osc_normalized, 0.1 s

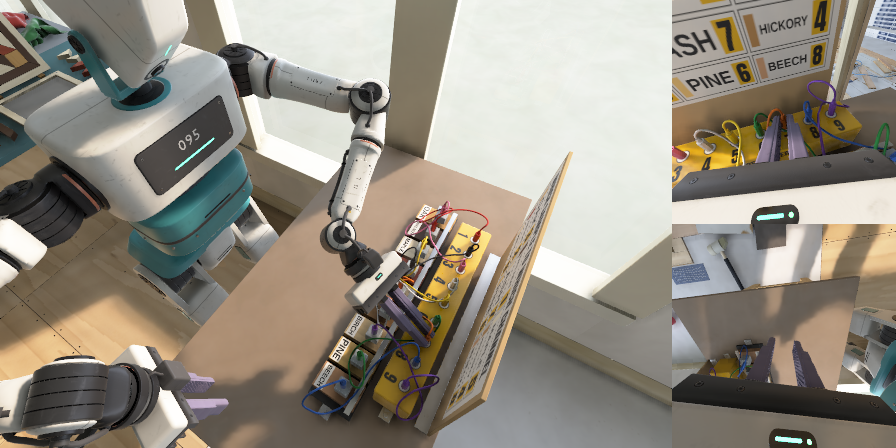R 399 -296 172, 7 25 -96, -97 26 0, 33. L 651 3 98, 85 -16 -50, -18 -98 0, 12. Base. Camera 655 -271 788, -35 49 -80, 84 53 -4

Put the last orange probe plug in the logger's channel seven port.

[0.000, 0.000, 0.000, 0.000, 0.000, 0.000, 0.48, -0.003, -0.002, -0.001, 0.003, -0.011, 0.000, 1.00, 0.000, 0.000, 0.000]
